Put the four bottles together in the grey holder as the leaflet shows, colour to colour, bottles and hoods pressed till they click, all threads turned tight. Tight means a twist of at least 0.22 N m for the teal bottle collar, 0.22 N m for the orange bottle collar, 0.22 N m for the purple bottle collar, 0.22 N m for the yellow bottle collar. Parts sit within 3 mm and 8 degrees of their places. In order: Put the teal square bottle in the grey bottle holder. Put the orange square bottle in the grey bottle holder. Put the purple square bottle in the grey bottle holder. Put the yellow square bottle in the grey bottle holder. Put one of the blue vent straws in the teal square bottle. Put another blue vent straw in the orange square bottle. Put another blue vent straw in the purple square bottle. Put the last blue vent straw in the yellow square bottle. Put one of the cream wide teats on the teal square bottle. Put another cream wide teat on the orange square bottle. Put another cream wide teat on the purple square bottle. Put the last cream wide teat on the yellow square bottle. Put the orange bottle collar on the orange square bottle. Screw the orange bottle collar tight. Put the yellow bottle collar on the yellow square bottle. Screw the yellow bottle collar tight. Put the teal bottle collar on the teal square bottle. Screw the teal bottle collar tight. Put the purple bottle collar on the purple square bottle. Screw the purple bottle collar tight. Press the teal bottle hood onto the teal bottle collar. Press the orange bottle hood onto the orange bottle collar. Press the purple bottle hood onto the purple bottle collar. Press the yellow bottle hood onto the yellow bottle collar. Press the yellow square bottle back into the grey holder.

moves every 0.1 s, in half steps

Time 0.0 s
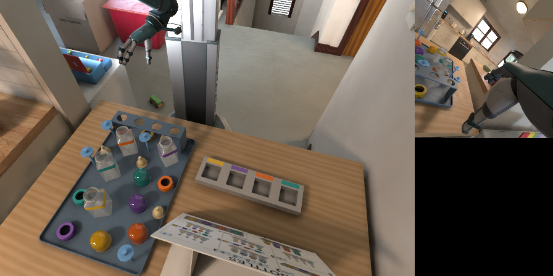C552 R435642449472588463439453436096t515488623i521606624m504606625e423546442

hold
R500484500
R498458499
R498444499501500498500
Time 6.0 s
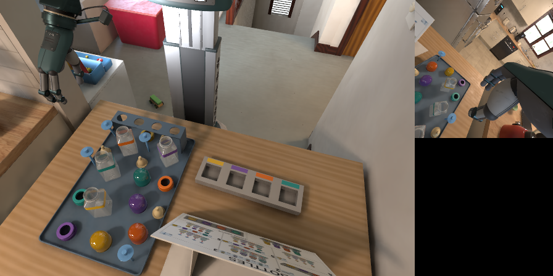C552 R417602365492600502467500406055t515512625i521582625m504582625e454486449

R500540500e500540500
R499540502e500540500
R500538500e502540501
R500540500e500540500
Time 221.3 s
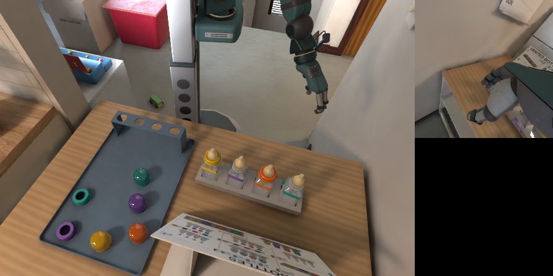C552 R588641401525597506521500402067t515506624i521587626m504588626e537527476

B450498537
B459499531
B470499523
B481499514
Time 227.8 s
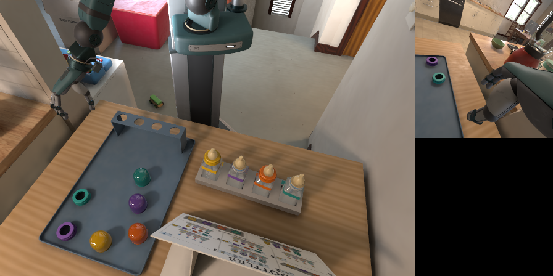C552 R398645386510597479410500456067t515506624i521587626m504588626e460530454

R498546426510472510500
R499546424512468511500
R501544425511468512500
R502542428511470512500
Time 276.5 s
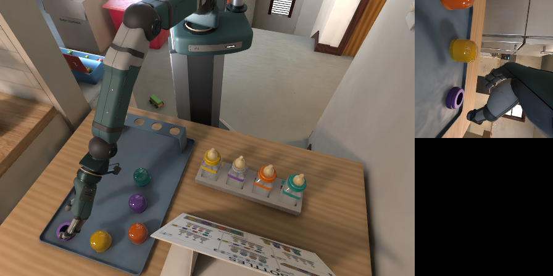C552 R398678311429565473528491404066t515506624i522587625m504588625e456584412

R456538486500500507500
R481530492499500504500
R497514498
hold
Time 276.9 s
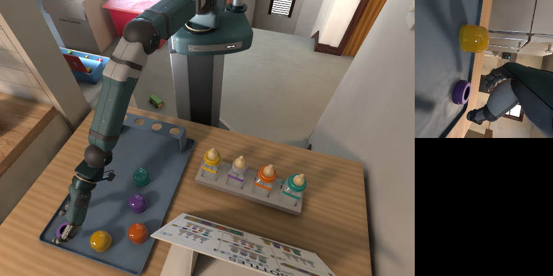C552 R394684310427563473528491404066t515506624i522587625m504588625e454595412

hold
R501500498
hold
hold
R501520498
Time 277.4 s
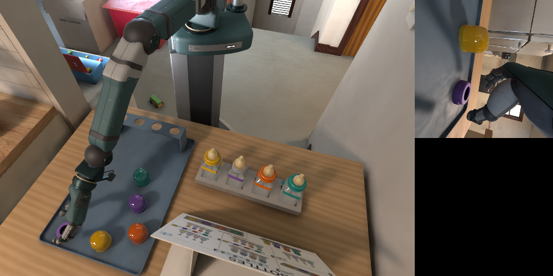C552 R394684309427563473528491404066t515506624i522587625m504588625e454595411

R501542498t500506500i500494500m500495500
R502548501
R502538501i500494500m500495500
R500522500t500504500i500495500m500495500
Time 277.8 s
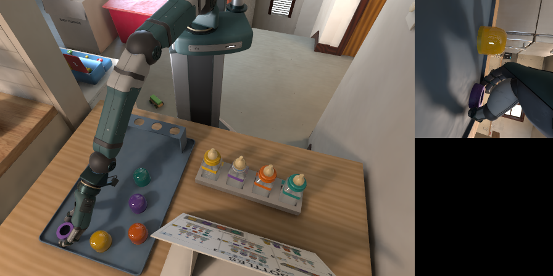C552 R394693309427563473528491404055t515512624i522581625m504582625e454603411

Rt500504500i500495500m500495500
Rt500504500i500495500m500495500
Rt500499500i499500500m500495500
Rm500495500
Ri500501500m500495500
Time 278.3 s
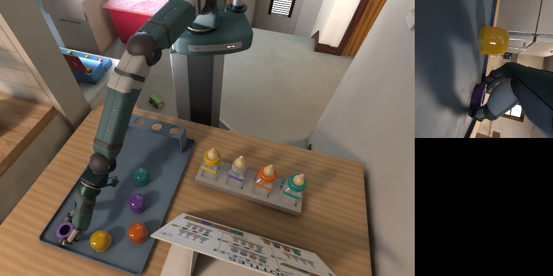C552 R394693309427563473528491404051t515512624i521579625m504576625e454605411

R502496501t500505500i500498500m500500499
R509476504t501512499i500494499m500499499
R523452506500498500500t501518498i500490499m500497499
R546444515500494500500i500490499m500495499
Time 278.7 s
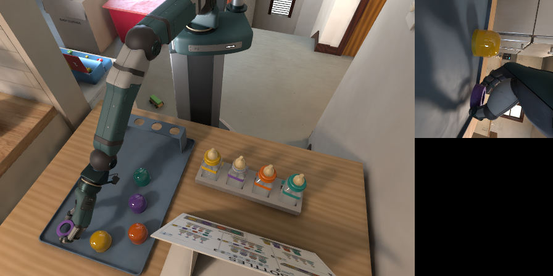C552 R397688310427563472529491405047t515515624i521578625m504576625e455597411

R570448525500492500500t501516498i500488499m500493499
R586456531500490500500i499488498
R595464532501488498500
R599470533503488500500m500495499
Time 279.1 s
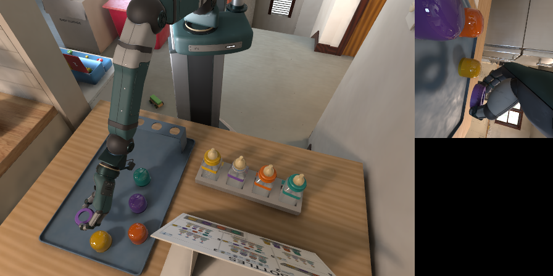C552 R415678316429563467536491407046t515515624i521577625m504574625e462577411

R598472534500488500500
R598470534500488500500
R599470533501486498500
R599470533503486500500
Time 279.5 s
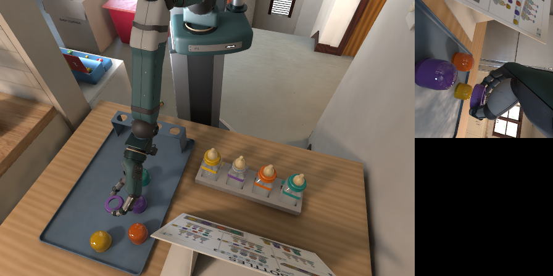C552 R437671323433563460545491411046t515514624i521577625m504574625e471563414

R598470534500486500500
R599470533500484500500
R599470533501484498500
R599470533501484498500
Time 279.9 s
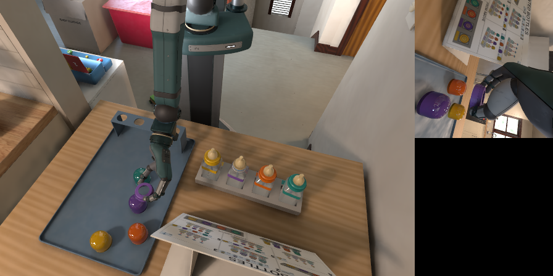C552 R459664330438563453555491417046t515514624i521577625m504574625e481552418

R599470533500482500500
R602470532500482500500
R602472532500482500500
R602470532500480500500
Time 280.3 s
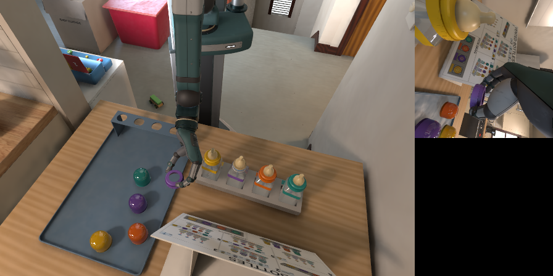C552 R481658338445562445565491425046t515514624i521577625m504574625e491544423

R601470534502480501500
R601470534501480498500
R601470534501480498500
R602470532500478500500
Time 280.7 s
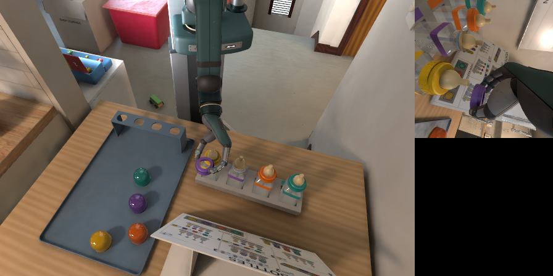C552 R503651345454563437576491435046t515514624i521577625m504574625e499537430

R600472531500478500500
R594476529501480498500
R584484527501482498500
R558504518500488500500
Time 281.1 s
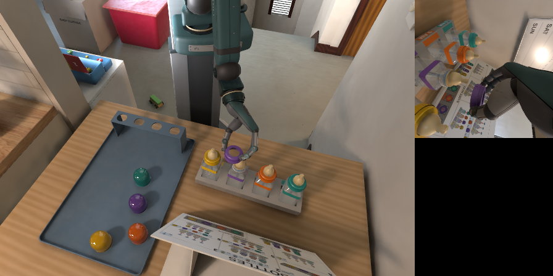C552 R523646351464563431585491447046t515514624i521577625m504574625e506532437

R534520511500492500500
R517518504t500517497
hold
hold
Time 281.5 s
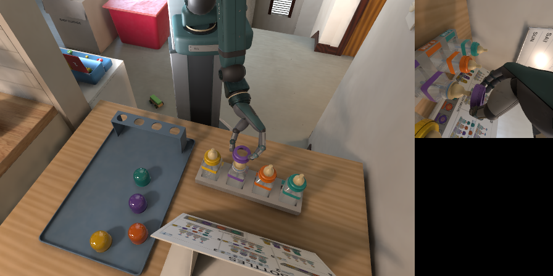C552 R527649353466563430586492450046t514515624i521577625m504574625e509534435

hold
R502520501
R503542502498500499500
R502556501
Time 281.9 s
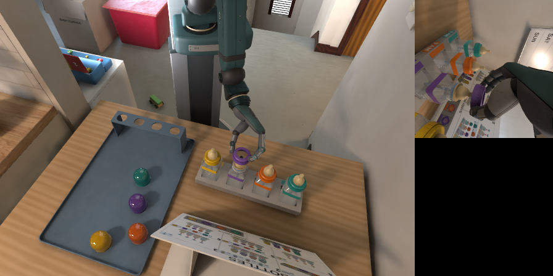C552 R527653353466563430586491450046t514515624i521577625m504574625e510537432

R500560500
R500550500
R499536502
R502518501
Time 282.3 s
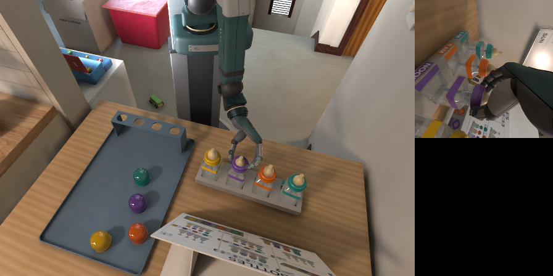C552 R527664353466562430586491450046t514515624i521577625m504574625e512546424

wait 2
R500500500t501513498i500492499m501497499
Rt500504500i500497500m500499500
Rt500499500i500501500m500501500
Rt500497500i500503500m500503500
Rt500496500i500505500m500505500
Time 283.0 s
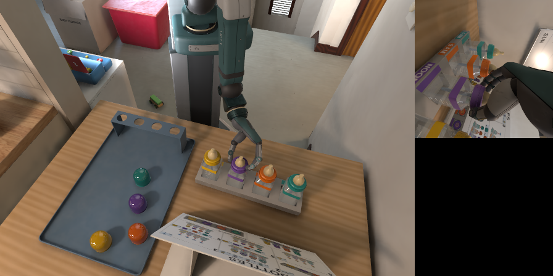C552 R527665353466562429586490450050t514512624i521578625m504575625e512546424

Rt501496500i500506500m500510500
Rt501499500i500504500m500507500
Ri500501500
R500500500503500500500
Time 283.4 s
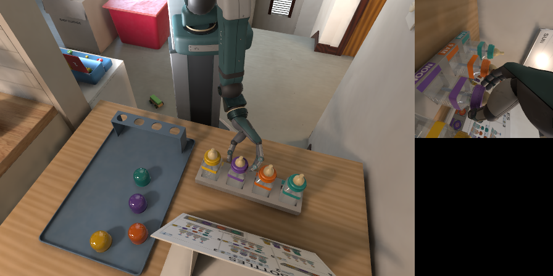C552 R527665353466562430586491450059t515509624i521583625m504584625e512546424

R500500497519502501500t500501500
R501500496532504503500t500501500
R500498497526504501500t500505500i500497500m501498500
R498500499516508494500t500505500i500495500m500495500
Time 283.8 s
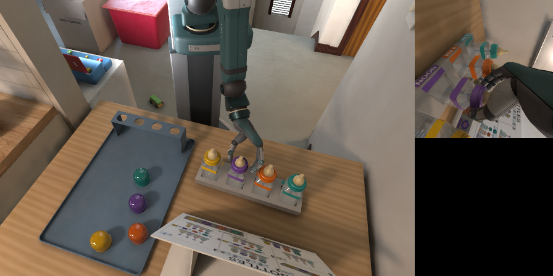C552 R527665353464573442585500448057t515511624i521582625m504584625e511542427

R498500496520516485500t500505500m500495500
R499496492532528476500t500502500i500499500m500499500
R497494491542548461500t500505500i500497500m500500499
R495494489545568449500t501509499i500494499m500499499
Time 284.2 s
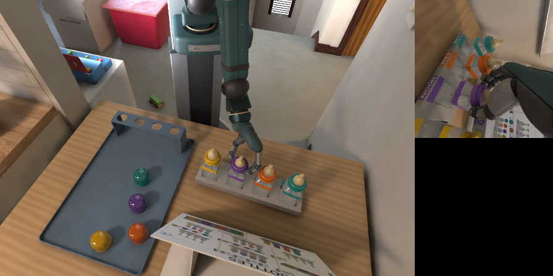C552 R527665352469590468571499429051t515514624i521580625m504580625e509540429

R492496490540580443500t501510499m500498500
R491498491528584442500t502511499i499492499m500497500
R491498496518586439500m500496500
R488500499507588437500
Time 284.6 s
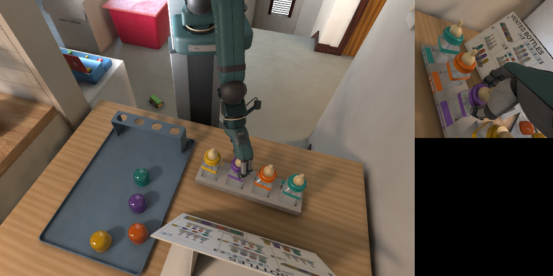C552 R527665352505600500514499401048t514516624i521579625m504579625e506540428

R488502504495584433500t503509499m500497500
R488504506486578432500t502507500i500495500m500498500
R490504508482560441500t501502500i500498500m500499500
R494502508483536459500t500499500i500501500m500501500
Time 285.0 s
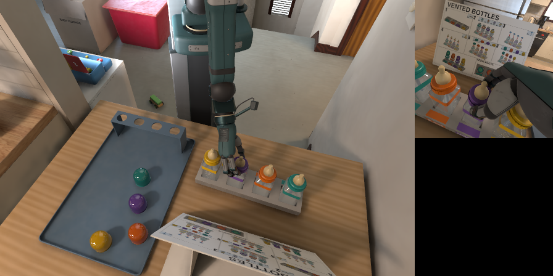C552 R526665352547586479459500409049t514515625i521579626m504579625e504542426

R499500502496506492500t500497500i500503500m500503500
R505496496511478527500t500496500i500504500m500504500
R509494494518450551500
R510496492517430566500t500497500i500501500m500501500
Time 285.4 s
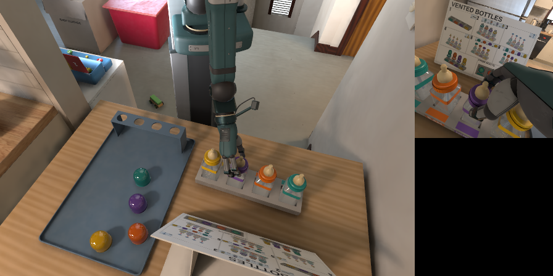C552 R526665352537592488472499404056t514512625i521583626m504583625e505540427

R511496495508418569500
R510496500499414565500t501499500
R512498504486414561500
R511500505476414559500
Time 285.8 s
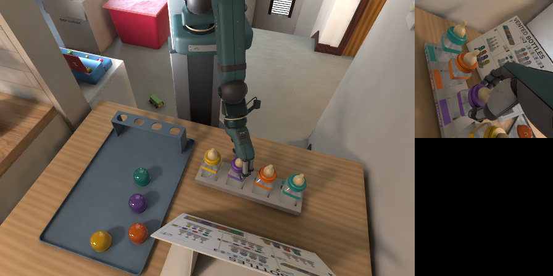C552 R527665352490599495536499407058t515510625i521583626m504583625e507540428

R508504510464418558500
R506506512455426554500
R504506512457444543500t500504500i500497500m501499500
R501504508468464529500i500496500m500495500
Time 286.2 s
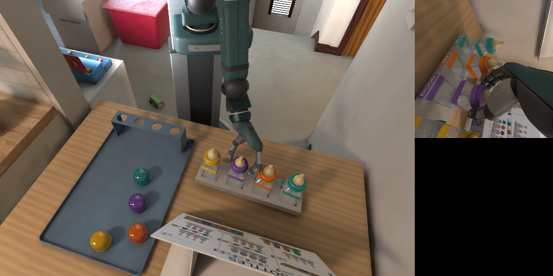C552 R527665353466582455579500439057t515511625i521583626m504583625e510541428

R500502500494494505500t500504500i500495500m500495500
R499500494523522482500i500498500m500499500
R495496489539548461500t500506500i500496500m500499500
R494494488545568449500t501511498i500494499m500498499
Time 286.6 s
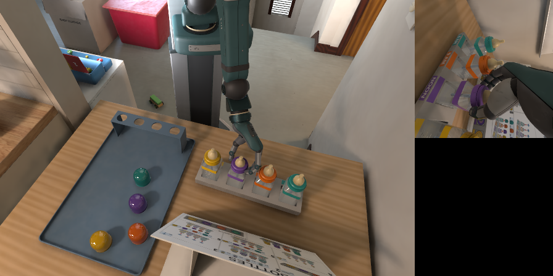C552 R527666352469590468571499429050t514514625i521579626m504580625e509540429

R492496490540580443500
R491496491530586440500t502511499i499492499m500496500
R491496496518586439500
R488500499507586437500t503510499
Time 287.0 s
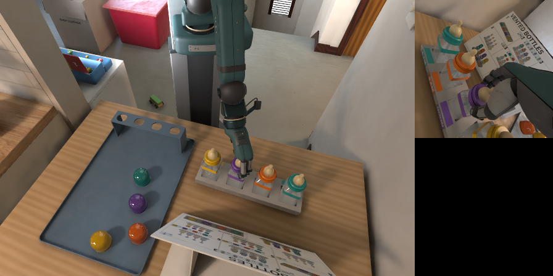C552 R527666352505600500514499401048t514516624i521579625m504578625e506540428

R488502504495584433500t503509499i500494499
R487504508486576432500t502506500i500496500m500498500
R491504509482558441500t501502500i500499500m500499500
R494504508482540456500t500499500i500501500m500501500
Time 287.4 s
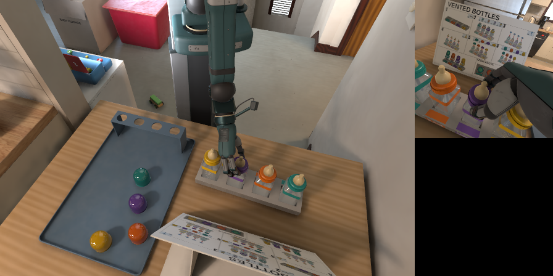C552 R526666352546586479459500409049t514515625i521579626m504579625e504542426

R497502505487520476500t500497500i500503500m500503500
Rt500496500i500504500m500504500
Rt500496500
R499500502500500500500i500501500
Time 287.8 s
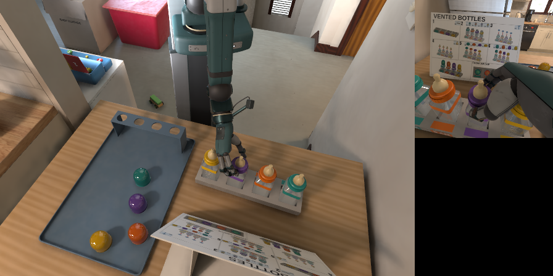C552 R526666352553579470451500413057t513511625i521583626m504583625e504543424

R500500500502498501500t501499500
R502498497509486516500
R506496495515470535500
R509494494517450553500t501500500
